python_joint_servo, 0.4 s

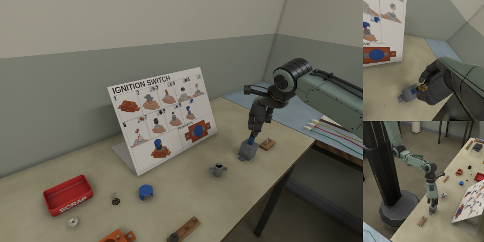R joints 10 7 92 -23 -74 44, 585 -151 128, -3 5 -100, 60 -80 -6, 22, tips 20 36 148, 31 77 150, 9 76 150, -13 49 80. Torso joints 834. Base. Camera 320 458 508, 63 -58 -52, -65 -76 7
arm.servo_j([0.180, 0.123, 1.598, -0.395, -1.287, 0.771])
arm.gripper.move(0.022)
arm.move_thumb(0.020, 0.036, 0.148)
arm.move_index(0.031, 0.077, 0.150)
arm.move_middle(0.009, 0.076, 0.150)
arm.move_ring(-0.013, 0.049, 0.080)
torso.move(0.834)
base.move(0.000, 0.000, 0.000)

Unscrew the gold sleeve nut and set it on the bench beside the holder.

arm.servo_j([0.094, 0.249, 1.432, -0.569, -1.564, 1.367])
arm.move_middle(0.008, 0.077, 0.149)
